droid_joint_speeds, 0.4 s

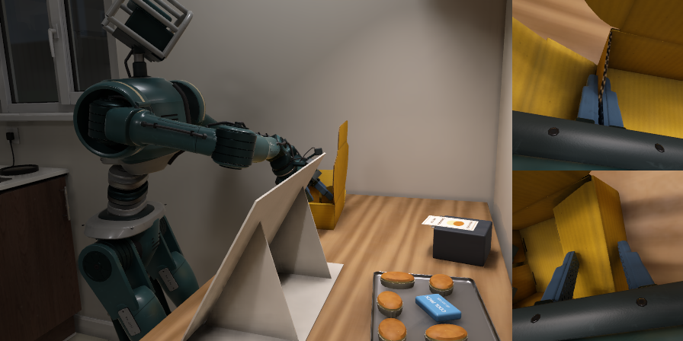R joints 80 12 -98 98 52 -62 106, 472 85 70, 41 33 -85, -10 -91 -40, 49. L joints 27 63 -46 108 32 -43 42, 532 310 36, 73 -12 -67, -16 -99 0, 2. Torso joints 437. Base. Camera 576 -1194 431, -19 96 -20, 98 19 -4

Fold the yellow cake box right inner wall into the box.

[0.07, -0.40, -0.21, -0.22, -0.18, -0.53, 0.11, 0.59, 0.00, 0.00, 0.00, 0.00, 0.00, 0.00, 0.00, 1.00, 0.000, 0.000, 0.000, 0.000]
